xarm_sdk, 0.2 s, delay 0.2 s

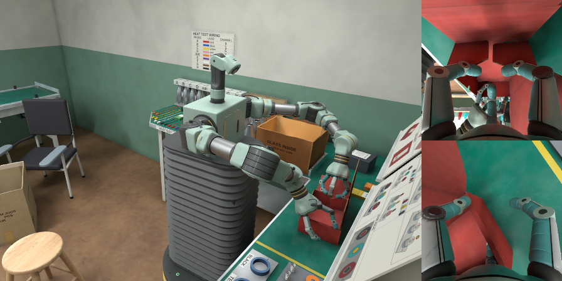R 563 -132 54, 64 -7 -76, -72 -40 -57, 84, tips 0 -50 146, 38 22 146, -51 25 147. L 548 93 69, -2 -44 -90, 88 42 -22, 38, tips 0 26 132, 24 -14 133, -23 -13 132. Base. Camera 650 -1070 801, -48 77 -41, 85 53 1
right.set_servo_cartesian([563.2, -132.0, 53.8, -143.4, -18.0, -73.8])
right.set_gripper_position(503)
right.move_thumb(0.0, -50.2, 146.3)
right.move_index(37.9, 21.9, 146.2)
right.move_middle(-50.6, 24.8, 146.7)
left.set_servo_cartesian([548.2, 92.7, 68.7, -166.2, 22.3, 120.8])
left.set_gripper_position(226)
left.move_thumb(0.0, 26.4, 132.4)
left.move_index(23.6, -14.0, 132.7)
left.move_middle(-23.4, -13.1, 132.3)
base.move(0.0, 0.0, 0.0)

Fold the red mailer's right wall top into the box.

right.set_servo_cartesian([563.8, -133.9, 50.9, -144.0, -18.4, -70.3])
right.set_gripper_position(419)
right.move_thumb(0.0, -46.2, 146.4)
right.move_index(39.7, 22.7, 146.2)
right.move_middle(-44.6, 25.9, 146.6)
left.set_servo_cartesian([546.3, 93.5, 58.3, -165.8, 22.4, 120.9])
left.set_gripper_position(286)
left.move_thumb(0.0, 31.8, 135.7)
left.move_index(32.7, -15.3, 136.6)
left.move_middle(-23.6, -13.3, 132.4)
base.move(-0.1, 0.0, 0.0)
